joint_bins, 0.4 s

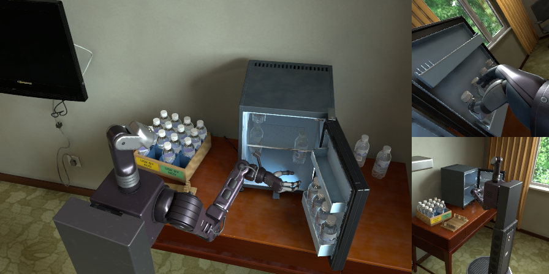R joints 24 -1 12 92 -85 -80 149, 497 -415 254, 61 -78 -13, -79 -61 0, 42, tips 13 12 104, 20 66 106, 5 67 105, -8 34 55, -18 32 50. Torso joints 700. Base. Camera -616 -550 1425, 69 30 -66, 38 -93 -3

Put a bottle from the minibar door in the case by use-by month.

118 126 142 148 125 125 119 134 128 128 128 128 128 128 128 128 128 128 128 128 128 128 128 129 128 128 128
